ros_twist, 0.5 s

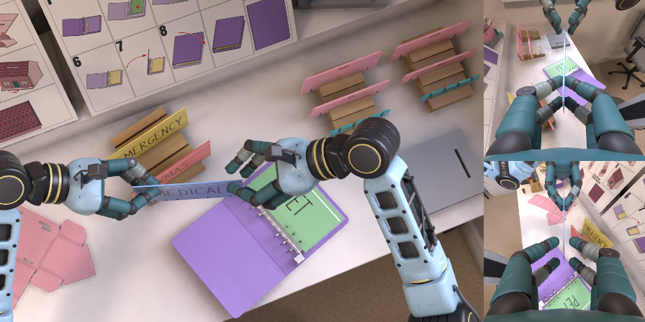R 492 48 275, -17 78 -60, 98 20 -2, 13, tips 19 -15 131, 19 15 131, -19 15 131, -19 -15 131. L 460 195 247, 17 -82 -54, -98 -21 1, 0, tips 19 5 130, 19 -7 131, -19 -7 130, -19 5 130. Base. Camera 241 18 1310, 26 3 -96, 14 -99 1

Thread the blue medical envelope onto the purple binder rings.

right_twist: {linear: {x: -0.004, y: 0.017, z: -0.029}, angular: {x: 0.00, y: 0.00, z: 0.00}}
right_gripper: {position: 0.013}
right_thumb: {thumb_x: 0.000, thumb_y: 0.000, thumb_z: 0.000}
right_index: {index_x: 0.000, index_y: 0.000, index_z: 0.000}
right_middle: {middle_x: 0.000, middle_y: 0.000, middle_z: 0.000}
right_ring: {ring_x: 0.000, ring_y: 0.000, ring_z: 0.000}
left_twist: {linear: {x: 0.000, y: 0.000, z: 0.000}, angular: {x: 0.00, y: 0.00, z: 0.00}}
left_gripper: {position: 0.000}
left_thumb: {thumb_x: 0.000, thumb_y: 0.000, thumb_z: 0.000}
left_index: {index_x: 0.000, index_y: 0.000, index_z: 0.000}
left_middle: {middle_x: 0.000, middle_y: 0.000, middle_z: 0.000}
left_ring: {ring_x: 0.000, ring_y: 0.000, ring_z: 0.000}
cmd_vel: {linear: {x: 0.000, y: 0.000}, angular: {z: 0.000}}
